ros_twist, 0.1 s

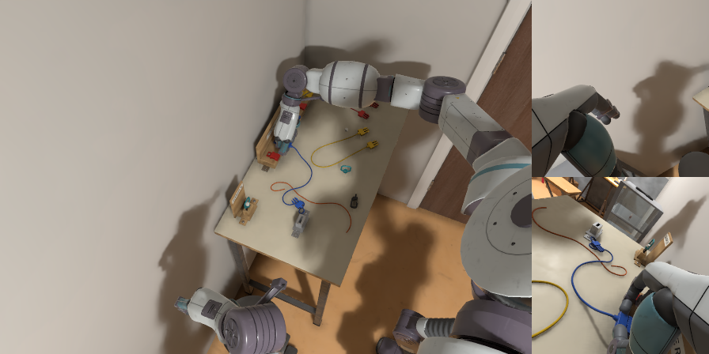R 694 -424 811, 1 0 -100, 2 100 0, 10, tips 26 37 133, 27 77 135, 9 56 80. L 549 241 1131, 0 0 -100, -100 0 0, 119, tips 21 14 152, 30 -130 154, 6 -130 154. Base. Camera 314 372 2130, 26 -43 -87, -90 -44 -5

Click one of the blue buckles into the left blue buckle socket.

right_twist: {linear: {x: 0.033, y: 0.004, z: -0.001}, angular: {x: 0.00, y: 0.00, z: 0.00}}
right_gripper: {position: 0.000}
right_thumb: {thumb_x: 0.002, thumb_y: 0.009, thumb_z: -0.009}
right_index: {index_x: 0.003, index_y: 0.000, index_z: 0.009}
right_middle: {middle_x: 0.000, middle_y: 0.000, middle_z: -0.013}
left_twist: {linear: {x: 0.000, y: 0.000, z: 0.000}, angular: {x: 0.00, y: 0.00, z: 0.00}}
left_gripper: {position: 0.119}
left_thumb: {thumb_x: 0.000, thumb_y: 0.000, thumb_z: 0.000}
left_index: {index_x: 0.000, index_y: 0.000, index_z: 0.000}
left_middle: {middle_x: 0.000, middle_y: 0.000, middle_z: 0.000}
cmd_vel: {linear: {x: 0.000, y: 0.000}, angular: {z: 0.00}}
